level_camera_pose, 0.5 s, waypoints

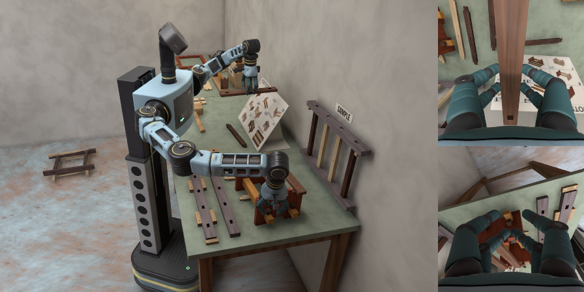R 182 815 896, 1 98 22, -100 0 4, 35, tips 18 -25 131, 19 25 131, -19 8 131, -19 -8 131. L 153 670 1606, 0 100 -1, -26 1 97, 29, tips 19 22 130, 19 -23 131, -19 -23 130, -19 22 130. Base. Camera 1010, 0 53 85, 100 0 0
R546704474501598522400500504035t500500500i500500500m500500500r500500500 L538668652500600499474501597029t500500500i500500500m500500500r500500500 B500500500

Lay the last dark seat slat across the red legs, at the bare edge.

R546704474501598522400500504034m500501500r500501501 L542667602500600499534501594014t500473487i500542474m500542475r500460475
